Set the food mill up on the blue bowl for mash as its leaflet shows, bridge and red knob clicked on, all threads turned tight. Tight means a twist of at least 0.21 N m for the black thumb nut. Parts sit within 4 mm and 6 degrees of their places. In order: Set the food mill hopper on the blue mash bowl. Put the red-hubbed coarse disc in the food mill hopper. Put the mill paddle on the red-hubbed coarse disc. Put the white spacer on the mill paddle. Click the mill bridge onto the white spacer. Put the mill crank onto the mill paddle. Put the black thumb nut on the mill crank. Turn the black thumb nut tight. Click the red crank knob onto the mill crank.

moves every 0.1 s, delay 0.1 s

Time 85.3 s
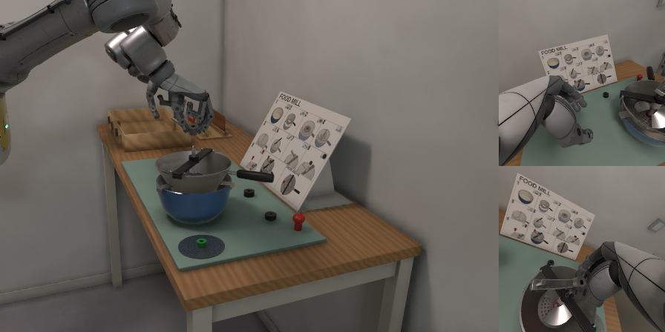C520 R469574534503599511598494520016t516535634i525568635m506566635r489547560e450496442 L444578586517591461409500459045t514480634i525419635m507419635r489457571e358507660

R499504502490488497500t501526490
R498504502490488497500t501526490
R498504501490488497500t501526490
R498504501490488497500t501526490
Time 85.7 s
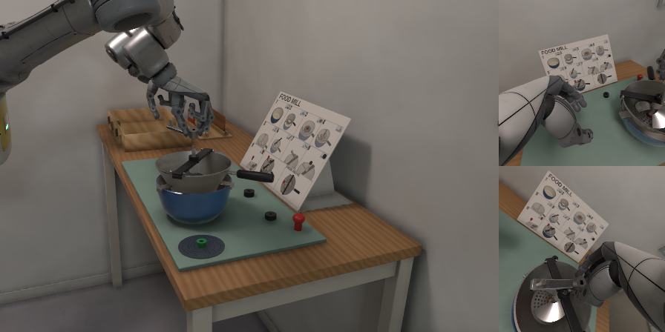C520 R469576535507600498592495538016t516535634i525568635m506566635r489547560e451496444 L444579587517591461409500459045t514480634i525419635m507419635r489457571e358507660

R498504501490488497500t501526490
R498504501492489497500t500526490
R498503501493491498500t500526490
R498502500494493499500t500526490
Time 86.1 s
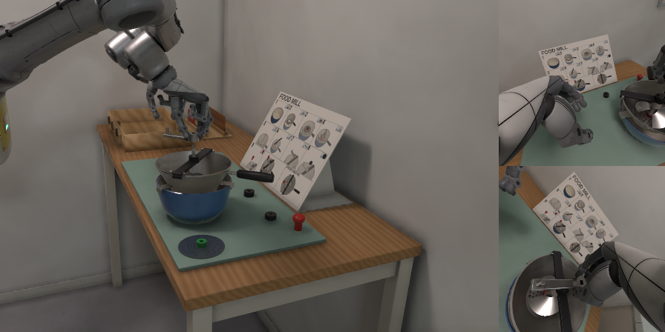C520 R469579535513598485584497555016t516535634i525568635m506566635r489547560e451496448 L444578586517591461409500459045t514480634i525419635m507419635r489457571e358507659

R498501500496495499500t500526490
R499500500498497499500t500526490
Rt500526490
Rt500526490
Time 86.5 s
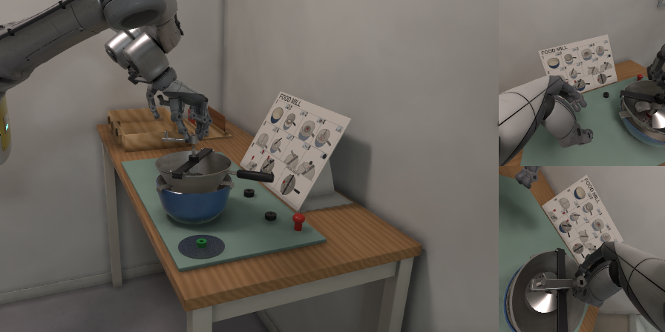C520 R469580535517596478577500563016t516535634i525568635m506566635r489547560e452495450 L444578586517591461409500459045t514480634i525419635m507419635r489457571e358507660

Rt500526490
Rt500526490
Rt500526490
R498499499t500526490
Rt499526490
R499499499t499526490
Rt499526490
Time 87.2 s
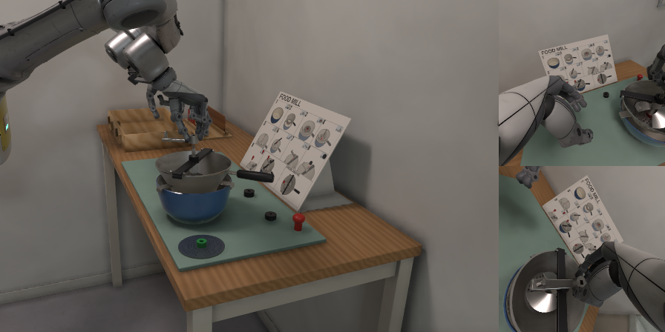C520 R469580535517596478577500563016t516535634i525568635m506566635r489547560e452495450 L444578586517591461409500459045t514480634i525419635m507419635r489457571e358507660

R499499499t499526490
Rt499526490
R499499499502499502500t499526490
R499499499505498504500t499526490e498503488
R500500498505498504500t499526490
R500501498t499526490m500490496
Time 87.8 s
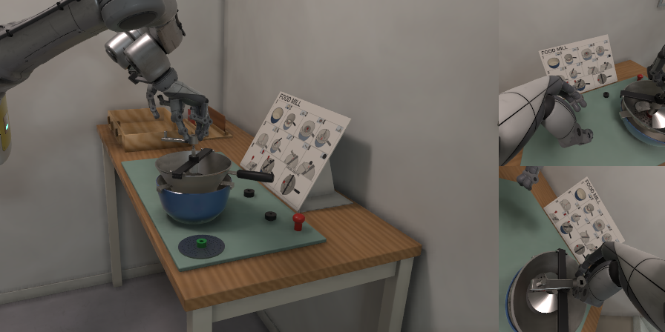C520 R469580535515597482577500564016t516535634i525568635m506566635r489547560e451496447 L444579587517591461409500459045t514480634i525419635m507419635r489457571e358507660

R499503499t499526490
R498505500t499526490
R498506500t498526490
R499506500t498525490
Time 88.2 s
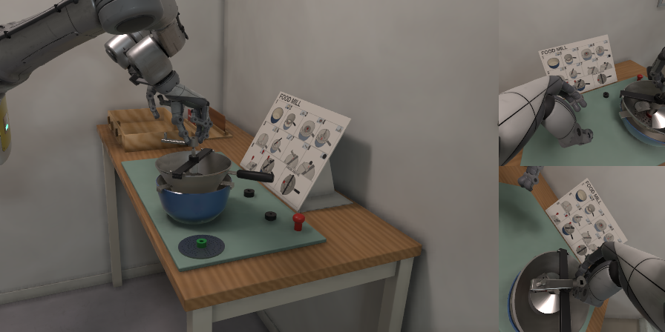C520 R469582534513598484576501565016t516535634i525568635m506566635r489547560e452497446 L444578586517591461409500459045t514480634i525419635m507419635r489457571e358507660

R499507499t498525490
R499507499t498525490
R499507500t498525490
R498507500t498525490
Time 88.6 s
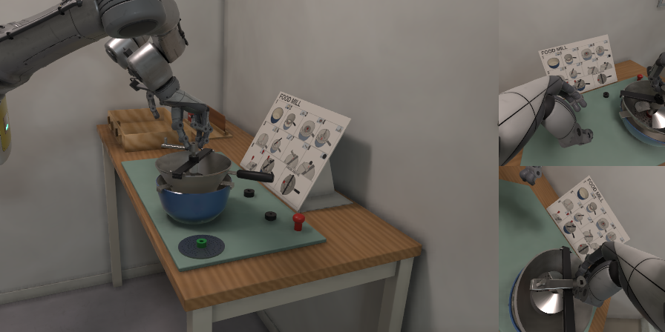C520 R469585534513598484576501565016t516535634i525568635m506566635r489547560e453499447 L444578586517591461409500459045t514480634i525419635m507419635r489457571e358507660

R498506499t498525490
R499504499t498525490
R499502500t498525490
Rt498525490
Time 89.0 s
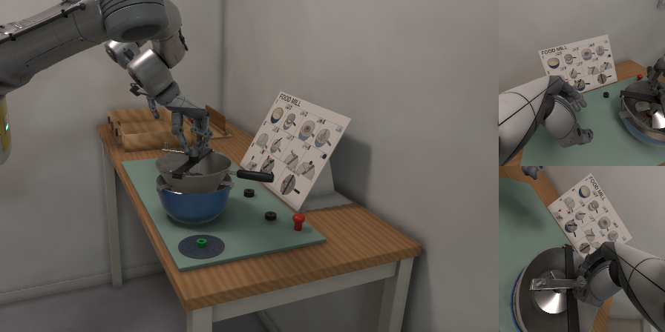C520 R469589534513598484576501565016t516535634i525568635m506566635r489547560e454501448 L444578586517591461409500459045t514480634i525419635m507419635r489457571e358507660

Rt498525490
Rt497525491
Rt497525491
Rt498513496i499492498m500495498
R499498499t500500499i500500501m500499500
Rt500500499i500501500m500501500
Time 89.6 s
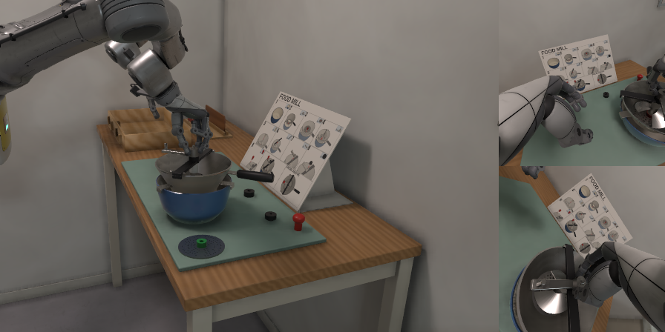C520 R469589534513598484576500565017t516534634i525568635m506566635r489547560e454501448 L444578586517591461409500459045t514480634i525419635m507419635r489457571e358507660

Rt500500499
Rt500501500i500501499m500501500
Rt500499500m500501500
Rt499495500i500505500m500506500
Rt499493500i500506500m500509500r500498505
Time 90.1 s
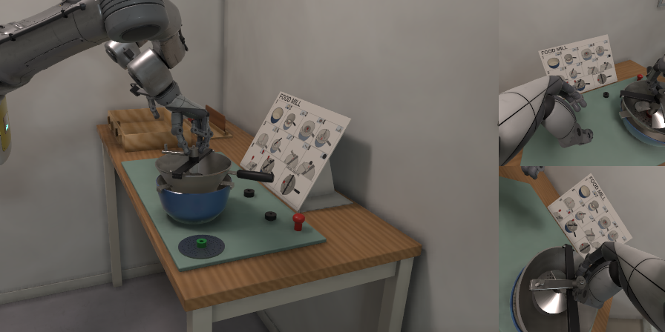C520 R469589534513598484576501565021t516532633i525571635m506568635r489547560e454501447 L444578586517591461409500459045t514480634i525419635m507419635r489457571e358507660

Rt499494501m501507500
Ri500501500r500499506
R499495500t499497500i500502500m501503500r500499506 L499500496499498499500
R498488500t499495500i500506500m500506500r500499505 L498500490496495498500
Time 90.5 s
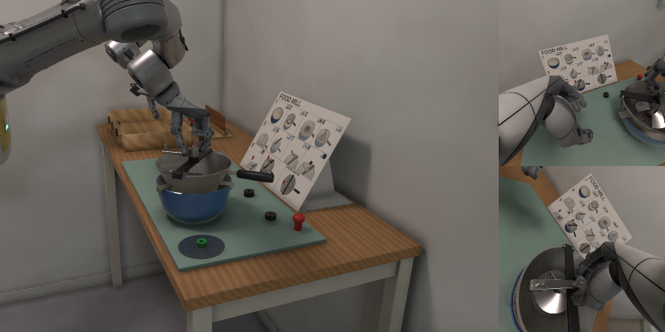C520 R469589534513598484576501565035t514525634i525576635m507576635r489545566e454501447 L444578586517590461409500459045t514480634i525419635m507419635r489457571e358507660

R500478499500504500500t499493500i500508500m500507500r500499504 L496502482494492496500
R502467499499510500500 L496503476492489495500
R507465500498515499500i500502500 L495504473490487494500
R513472500498518499500e496484517 L495504472490487493500
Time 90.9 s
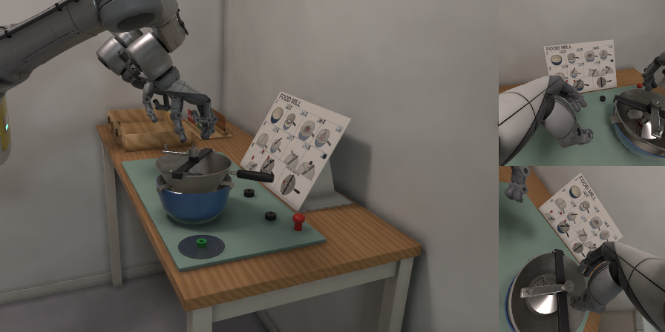C520 R470577534512598482582501557048t513519634i525584635m507583635r489544571e451496447 L443580578528585455415500447045t514480634i525419635m507419635r489457571e363510658

R520483500498518499500 L496504472491487492500
R527493500497518498500 L496504471491486492500e538518479
R534505499497518498500 L496505470491486492500
R540516498498518499500 L496505470492486491500
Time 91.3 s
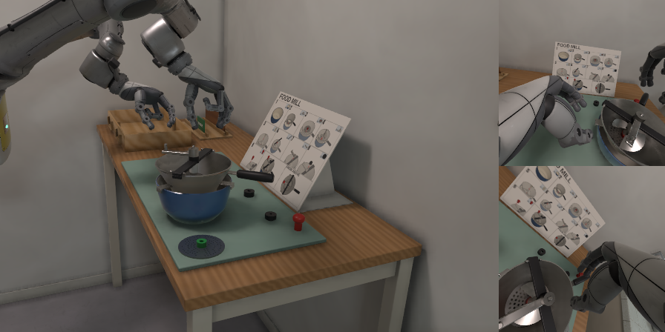C520 R478571534508597477593501536049t513518634i525583635m507583635r489544571e451492454 L442581567545575451426500433045t514480634i525419635m507419635r489457571e377517652

R542524498498517499500 L495505470492486491500
R543528498498516499500 L495505469492487490500e542526459
R542531498498516499500 L495504471494488490500e539517453
R540533498498516498500 L495504475495489492500e533506451
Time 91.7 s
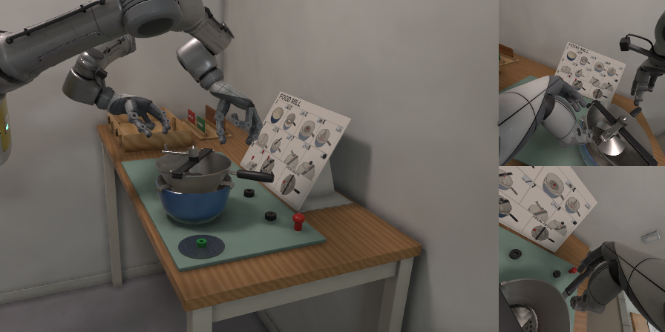C520 R499583534500596472600502507049t513518634i525583635m507583635r489544571e456499464 L442583553566559454443500418045t514480634i525419635m507419635r489457571e396528637

R538535498498516498500 L496503480496490494500e525502459
R535538499498516499500 L497502486498493495500e517500467
R530542500498516499500 L497502492499496496500e509502482
R524544500498517499500 Le503501494
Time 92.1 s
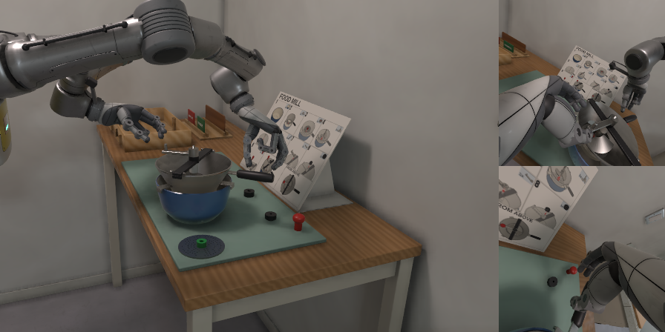C520 R516599533492595470598502481049t513518634i525583635m507583635r489544571e461512478 L441584545577550460454500411045t514480634i525419635m507419635r489457571e408530618

R517543500498517499500
R510538500498514498500
R504532499499511499500
R500523499499508499500
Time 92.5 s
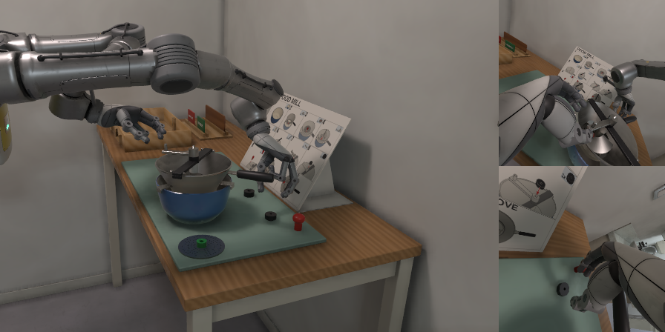C520 R522617533485594469591501459049t513518634i525583635m507583635r489544571e462529491 L441584545577550461455500411045t514480634i525419635m507419635r489457571e409530615

R498515500499505499500
R498506500 L499499500
hold
hold
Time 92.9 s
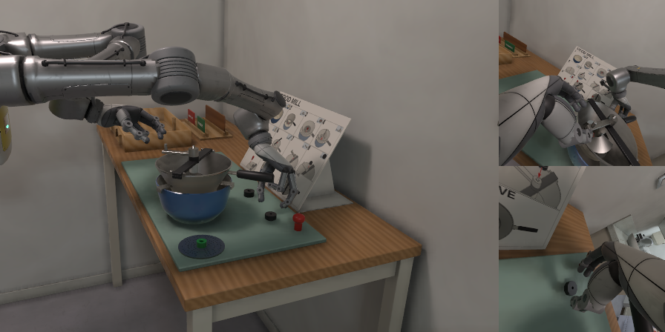C520 R523622533483594470588500453049t513518634i525583635m507583635r489544571e462536495 L441584545577550461455500411045t514480634i525419635m507419635r489457571e409530616

hold
R499499500
Lt500501501i500499501
Lt499507502i499491502m499509496
Lt497517502i495480502m498524478
Lt496525500i495474499m499532458
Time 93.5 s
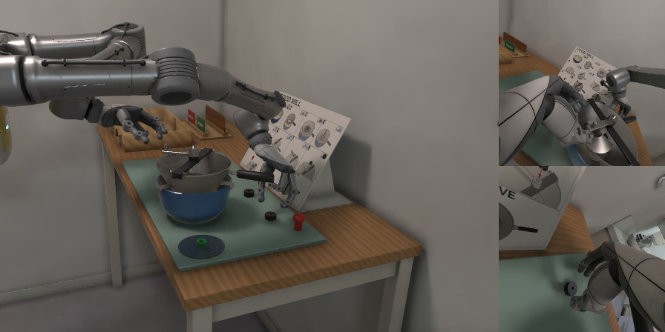C520 R523622533484594470588500453049t513518634i525583635m507583635r489544571e462536495 L441584545577550461455500411049t513484635i525413637m506425633r489457571e409530616

Lt497522497i494480496m501522453
Lt498513497i495490497m501509472
Lm501503490
Lm500500496
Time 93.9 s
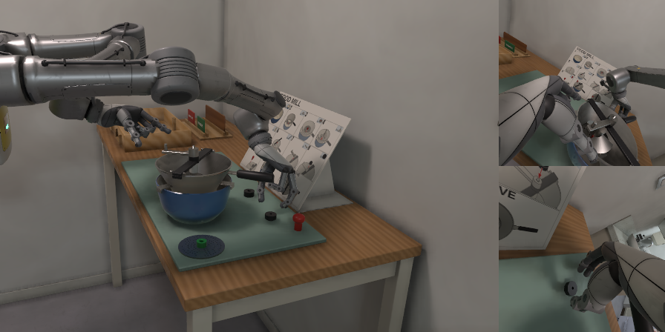C520 R523622533484594470588500453049t513518634i525583635m507583635r489544571e462536495 L441584545577550461455500411071t509509633i517391635m506453584r489457571e409530616

hold
R498502499t501504500i500497500m500497500 Lt501496501i500504501m500499497
R497509497t501505500i500496500m500495500 Lt501493501i500508501
R496513495i500496500 Lt502490500i500510500
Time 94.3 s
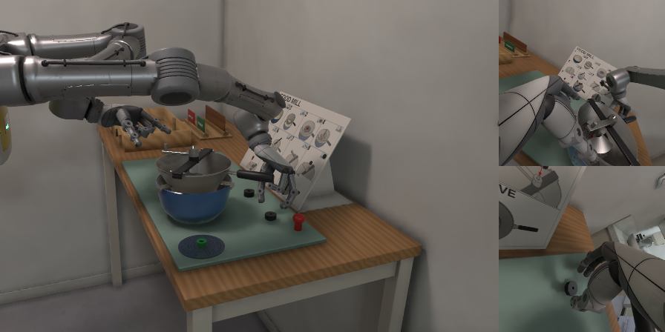C520 R523623533484594470588500453046t514520634i525582635m507582635r489544571e462537495 L441584545577550461455500411069t509507634i517392636m506453581r489457571e409530616

R496513495t500504500i500499500m500499500 Lt502490500i500506499
R497510496t501512498i500495500m500496499r500500497 Lt502490500i500504498
R497507497t500499500i500501500m500500501r500499500 Lt502490500i500505499
R497505498t500497500i500499500r500500501 Lt502490500i500507500
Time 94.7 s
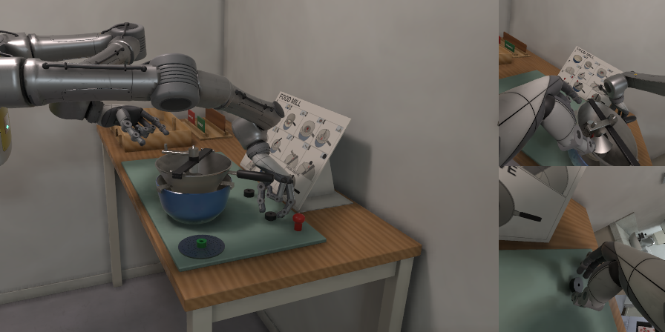C520 R522629531484594470588500453033t515529633i525577635m507577635r489544570e462539494 L441584545577550461455500411051t511495634i517402635m507453580r489457571e409530616

R497504498t499494501m500501500 Lt502490500i500510500
R498503499 Lt502490500i500510500
Lt502490500i500511500
Lt501492500i499511500
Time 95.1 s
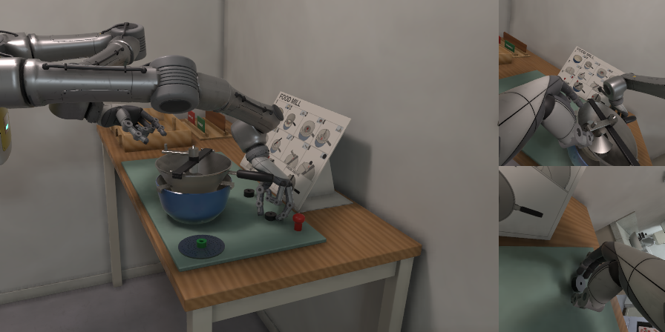C520 R521631530484594470588500453039t514523634i525578635m507578635r489544572e462541494 L441584545577550461455500411033t513482634i517414635m507453580r489457571e409530616

Lt501493500i500511500
Ri501501501 Lt501494500i500505500
Lt500499500i500505500
Lt501498500
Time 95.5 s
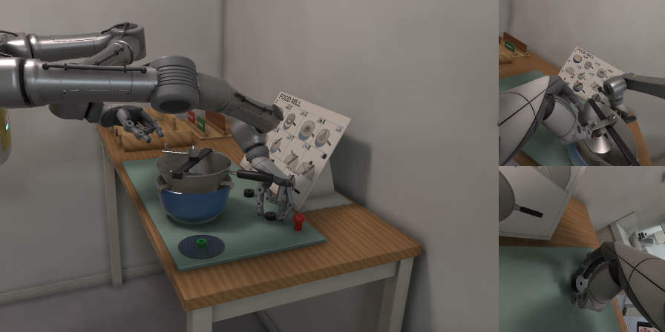C520 R521630530484594469588500453039t514523634i525577635m507578635r489544572e462541494 L441584545577550461454500411019t515474634i517424635m507453580r489457571e409530616

Lt500498499i500505499
Rt500503500i500498500m500499501 Lt500500501i500501500
Rt501506500i500494500m500496501 Lt500499500i500502500
Rt501509500i500491500m500492500 Lt500491498i501509498m500500498r500500499
Rt502510500i500494500m500490500 Lt500498500i499500500m500499500r500500501
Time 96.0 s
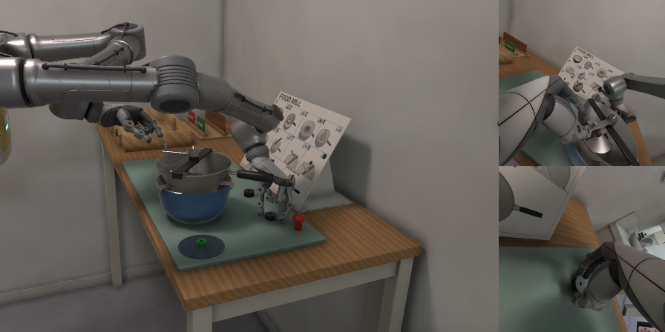C520 R521630530484594469588499453037t514524634i525577636m507578635r489544572e462541494 L441584545577550461454500411017t515473634i517427635m507453580r489457571e409530616

Rt501504500i500492499m500494500 Li499497500m500500501
Rt500501499i500495499m500498499 Lm500500501r500500501
Rt501507498i500493498m500496498r500500499
Rt501514496i499492498m500493497r500500497
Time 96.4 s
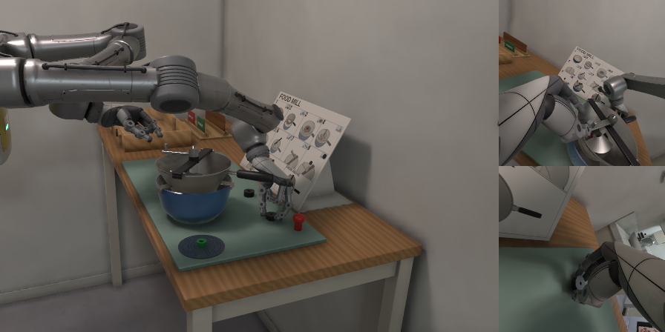C520 R522630530484594469588499453027t515529635i526573636m507572636r489544572e462540494 L441584545577550461455500411014t515471634i516428635m507453580r489457572e409530616

R497500500t502518495i499490497m500491496
R497494501t501516496i499491498r500500497
R498484502t501516496r500500497
R501466505t501511497i499494499m499494498r500500497
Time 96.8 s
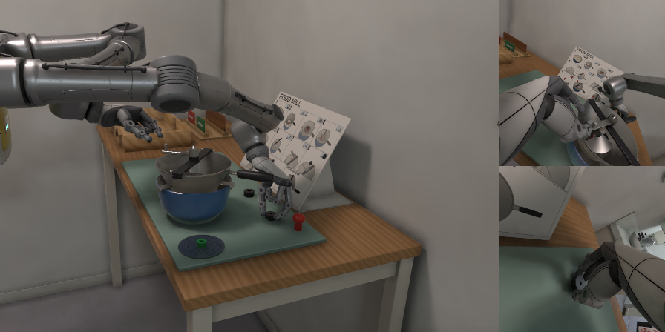C520 R521630530484594469588500453025t515531634i526572636m507571635r489544569e462540494 L441584545577550461455500411015t515471634i516427635m507453580r489457572e409530616

R502451508501499500500t501512497r500500497
R500445507t501512497r500501497
R497444503500499500500t501512497r500501497 L498499500
R491446501t501513497r500501497
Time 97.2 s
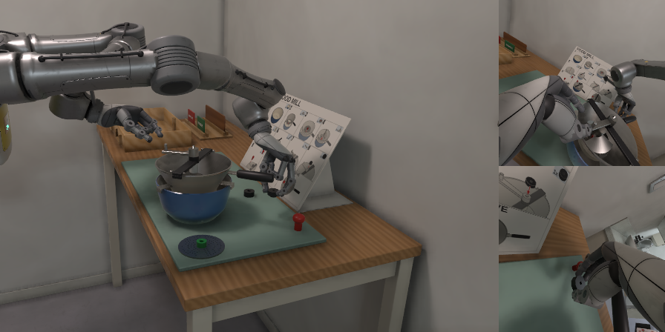C520 R522614533484594470589500454025t515530634i526571636m506571635r489544565e462528492 L441584545577550461455500411015t515471634i516427635m507453580r489457572e409530616

R483448500499499501500t501515496i499493498m500493498r500501497
R473451499499499501500t501517495i499492498m500492497
R465455500t501516495r500501498
R457463501500499501500t501516496r500501499
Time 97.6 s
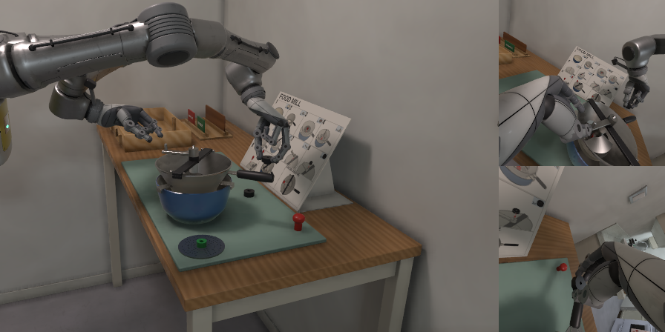C520 R517591533485594470590500455025t515530634i526571636m507571635r489545561e460513486 L441584545577550461454500411015t515471634i516427635m507453580r489457572e409530616

R452470502t501516496
R449476502499499501500t501516496
R446481503t501516496
R444488504t501516495
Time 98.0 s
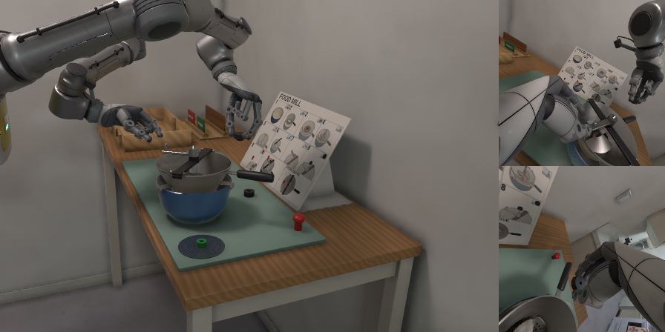C520 R496575533486594470590500457025t515530634i526571636m507571635r489546560e457500479 L441584545577550461454500411015t515471634i516427635m507453580r489457572e409530616

R446494505499500501500t501516495e491483508
R455505506499499501500t501516495e490484514
R466515505t501516496e496496514
R481519502t501516496
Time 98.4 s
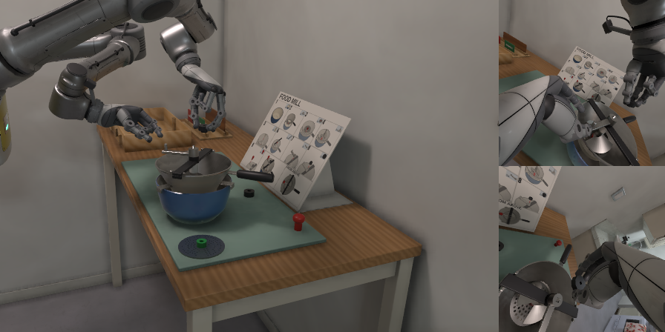C520 R474573535487594469591499459025t515531634i526571636m507571635r489546560e452492481 L441584545577550461454500411015t515471634i516427635m507453580r489457572e409530616

R493518501500500501500t501516496
R498511500t500514496i499493498m500493497
R498503499t500511497i499494498m500494498
Rt500511497
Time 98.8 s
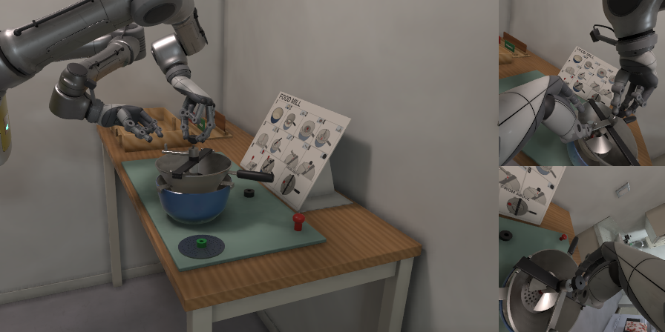C520 R470580535486594469591500459025t515530634i526571636m507571635r489546560e453495483 L441584545577550461455500411015t515471634i516427635m507453580r489457572e409530616

Rt500512497i499495499
Rt500512497
Rt500512497
R500500501t500512497
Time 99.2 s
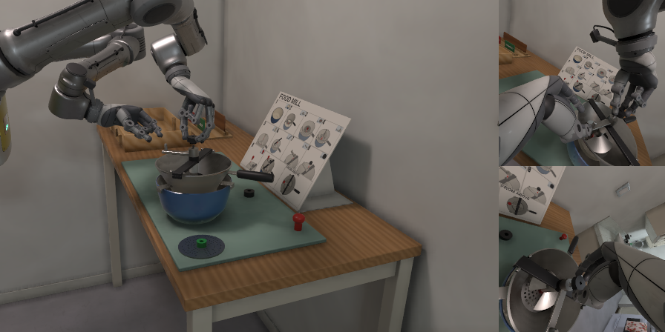C520 R469580535486594469591500459025t515530634i525572636m507571635r489546560e453495483 L441584545577550461454500411015t515471634i516427635m507453580r489457572e409530616

Rt500512497 L499500500
Rt500512497
Rt500512497
Rt500512497 L499499499
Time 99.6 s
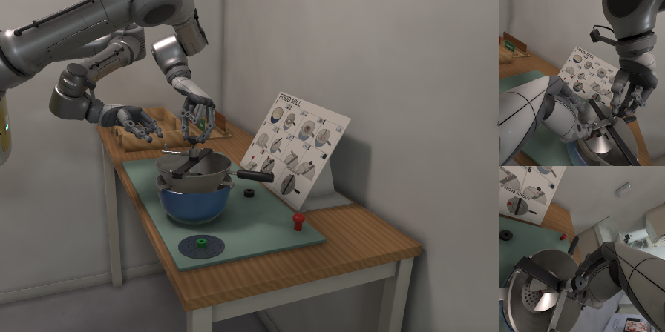C520 R469581535486594469591500459025t515530634i525572636m507571635r489546560e453495483 L441584545577550461455500411015t515471634i516427635m507453580r489457572e409530616

Rt500512497
R498499500501500499500t500512497 L501500499
R498500499502500496500t500512497 L505503497e501495496
R498501499502500496500t500512497 L508505495e502492493
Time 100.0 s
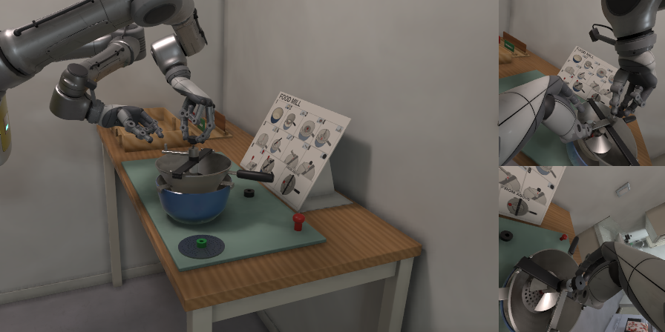C520 R469581535487595470591499459025t515530634i525572636m507571635r489546560e453495483 L442584544577550461455500411015t515471634i516427635m507453580r489457572e409530615

R498502499501500498500t500512497 L511507493e503489489
R499503500t500512497 L511507494e503488488
R499505500t500512497 L508505495e502491491
R499504500t500512497 L506504496e501493493
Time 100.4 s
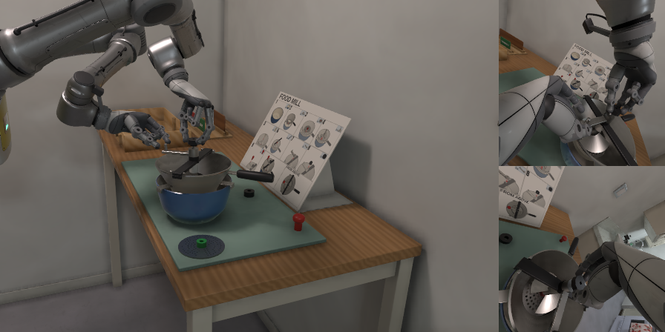C520 R469582535490595471591497459025t515530634i525572636m507571635r489546560e453495483 L447587542577549461455500411015t515471634i516427635m507453580r489457572e411526610

R499501501t500512497 L504503498e501493494
Rt500513497 L501501498e500494496
Rt500512497 L500500499
Rt500513497
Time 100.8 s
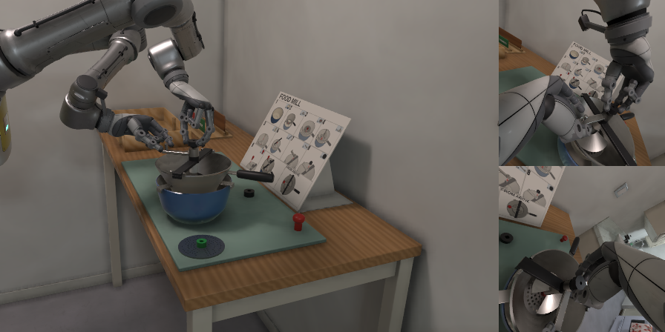C520 R469583535490595471591497459025t515530634i525572636m507571635r489546560e454496484 L449589540577550461454500411015t515471634i516427635m507453580r489457572e411523606

R499500500t500514496i500493498m500493498
Rt500512497i500495498m500494498
R499500500500507500500t500514497i499494499m500493498 Lt501495500i500502500
R500500499500519500500t500516496i499493499 Li500504500e500494498
R500500499500532500500t500518495i499492498m499492497e501505518 Le500490495
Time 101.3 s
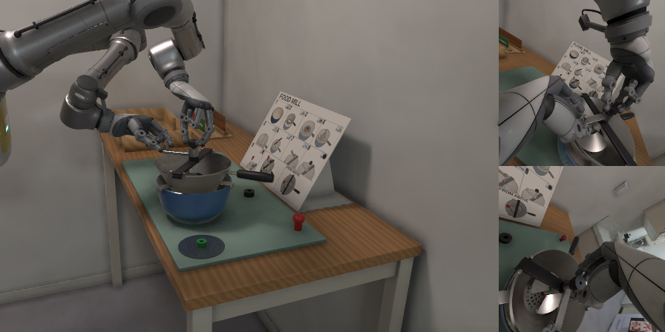C520 R469583535489595472589497455025t515530634i526571635m507571635r489546560e454496484 L449589541577550461455500411014t515470634i516428635m507453580r489457572e411523606

R501500498500544500500t500518495e496500524 Li500504500e500490495
R502500498500551500500t500518495e499507519 Lt500496499r500500499e500491495
R501500498500553500500t500518495 Lt501489497i501509498m500500497r500500497e499491495
R501500496500554500500t500518495 Lt501484495i502514495r500500497e499491494
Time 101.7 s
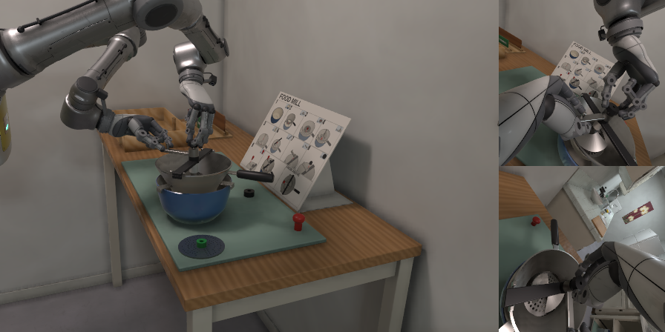C520 R470583535477595481556497417025t515530634i526571636m506571635r489546560e453498491 L449589541577550461455500411008t516466634i516431635m507453580r489457572e411518603

R501500496500554501500t500518495 L499499498t499504501i500499501m500500501r500500501e500491494
R500500496500554501500t500518495 Li499495502e499491494
R498500496500554500500t500518495 Lt498510502i499494502e499491494
R498500496500554500500t500518495 L499499500t499504501e499492494
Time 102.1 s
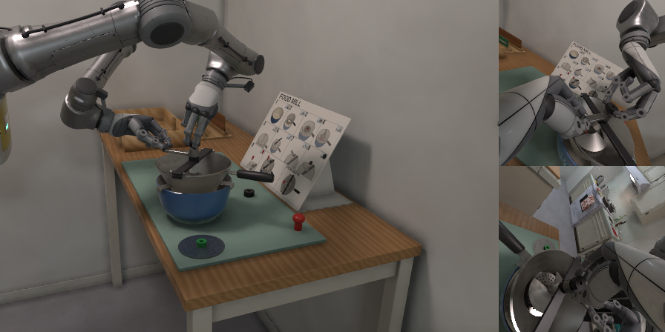C520 R470583535471595507468497405024t515530634i526571635m506571635r489546560e458506485 L449589540577550461454500411003t516463634i517434635m507453580r489457571e411514600

R497500496501554501500t500518495 L499499499t500501500i500500499e499492494
R497500496501554501500t500518495 Lt500499500i500501500e499494496
R497500497501554501500t500518495 Li500501500
R496500498501554501500t500518495 Li500501500
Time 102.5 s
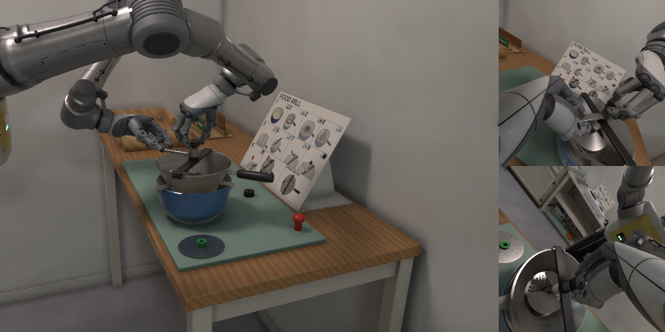C520 R470583534485596526409497458024t515530634i526571635m506571635r489546560e459508466 L449589540577550461454500411008t516467634i517432635m507453580r489457571e411511597

R496500499501554500500t500518495
R496500500501554500500t500518495 Li500502500
R495500500501554500500t500518495
R495500501502554500500t500518495e479486463 L499499500
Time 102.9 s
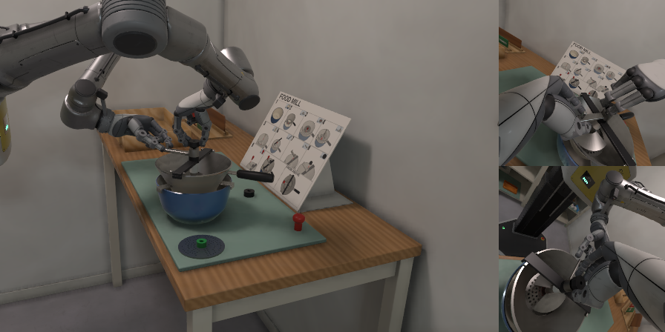C520 R470583534506596529404498528024t515530634i526571635m506571635r489546560e454505443 L449589540577550461454500411008t516466634i517432636m507453580r489457571e411511597

R496500501502554500500t500518495e479479476 Li500501499
R497500502501549500500t500518495e483475491
R497500503501540500500t500518495 Li500501499
R497500502501530500500t500517495i498491498
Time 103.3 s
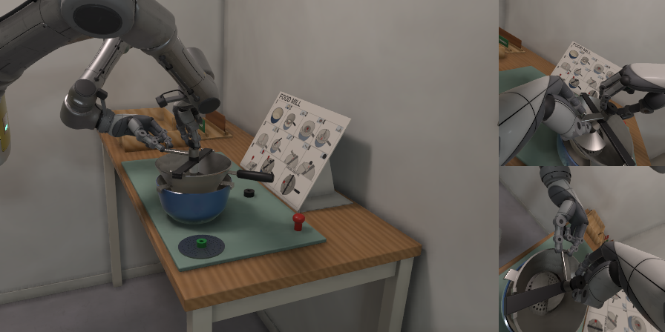C520 R469583534527595514462498592024t515531634i526571635m506571635r489546560e445495433 L449589540577550461455500411007t516466634i517433635m507453580r489457571e411511597

R498500501500521499500t500517495 L499500500
R498500501500512499500t500517495
Rt500517495
R499500500t500517495 L499499500
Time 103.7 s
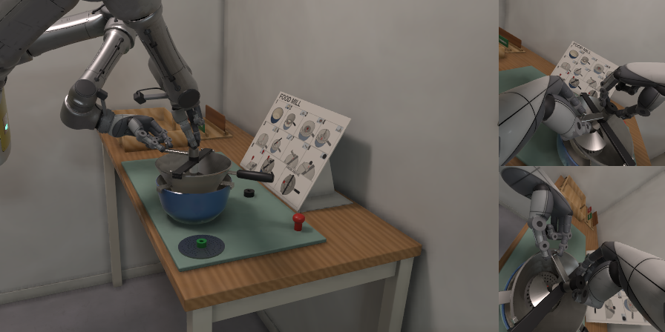C520 R469583534530595505494497600024t515531634i526571636m506571635r489546560e441483440 L449589540577550461455500411007t516466634i517433635m507453580r489457571e411511596

Rt500517495
Rt500517495
R499500500500501500500t499517495
Rt499517495
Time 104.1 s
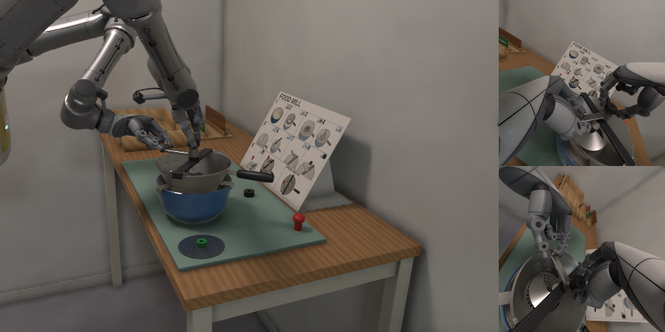C520 R469583534530595505495497600024t515531634i526572636m506571635r489546560e441483440 L450589540577550461455500411007t516466634i517433635m507453580r489457571e411511596

Rt499517495 L498499501i500500501
Rt499517495
Rt499517495
Rt499517495
Rt499517495
Rt499513496i499493498m500493498 Li500500499
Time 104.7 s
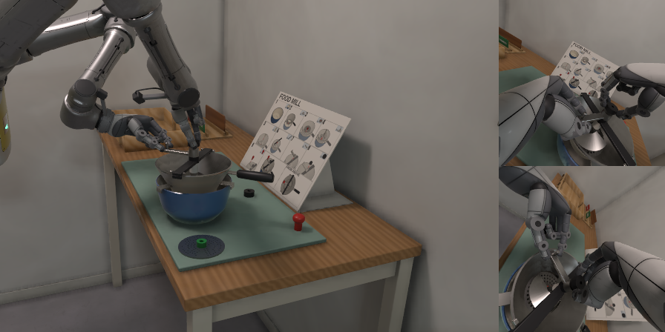C520 R469583534530595505496496600024t515531634i526572636m506571635r489546560e440483440 L449589540577550461455500411007t516466634i517433636m507453580r489457571e411511597

R498500501500499499500t500504499i500498499m500498499
R498500501500497499500t500499500i500501500m500501500
R499500500499488501500e511528482
R500500499499477502500i500501500m500501500
R503500496499464501500t500500499i500501500m500501500
